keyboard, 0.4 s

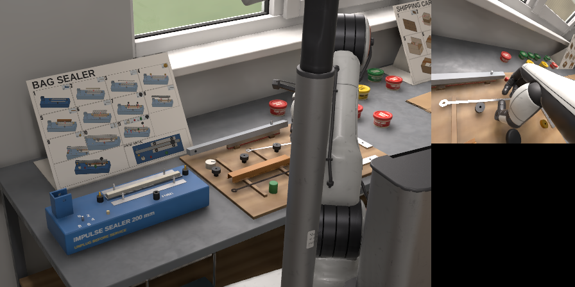R 239 851 1660, -15 99 2, 12 0 99, 6, tips 25 46 155, 25 85 157, 9 62 105, -14 57 94, -30 55 85. Base. Camera 887, 0 47 88, 100 -1 0

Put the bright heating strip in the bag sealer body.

> a14 r8 s3 i1 q15 l2 x4 thumb 0 4 -1 index 1 -3 -1 middle 1 -1 -2 ring 0 0 -2 little 1 0 -2
